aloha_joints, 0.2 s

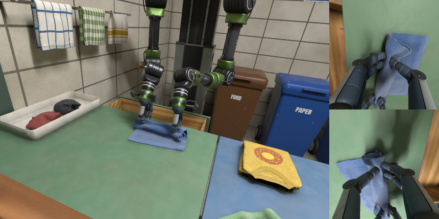R joints -26 -6 109 -18 -65 -153, 466 -74 842, 4 0 -100, -100 -1 -4, 5, tips 0 -18 145, 12 3 147, -12 5 147. L joints -26 -6 109 -23 -68 -145, 467 83 842, 4 0 -100, 99 12 4, 6, tips 0 18 145, 12 -4 147, -12 -6 147. Torso joints 656. Base. Camera 1179 264 1273, -86 -29 -43, -36 93 8
[-0.448, -0.103, 1.904, -0.404, -1.179, -2.534, 0.05, 0.000, 0.018, 0.145, 0.012, -0.004, 0.147, -0.012, -0.006, 0.147, -0.446, -0.108, 1.909, -0.321, -1.133, -2.668, 0.04, 0.000, -0.018, 0.145, 0.012, 0.003, 0.147, -0.012, 0.005, 0.147, 0.656, 0.000, 0.000, 0.000]

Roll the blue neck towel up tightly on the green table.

[-0.404, -0.026, 1.859, -0.297, -1.307, -2.623, 0.00, 0.000, 0.008, 0.141, 0.012, 0.005, 0.143, -0.012, 0.004, 0.143, -0.409, -0.023, 1.857, -0.233, -1.284, -2.740, 0.00, 0.000, -0.007, 0.141, 0.012, -0.008, 0.142, -0.012, -0.004, 0.142, 0.656, 0.000, 0.000, 0.000]
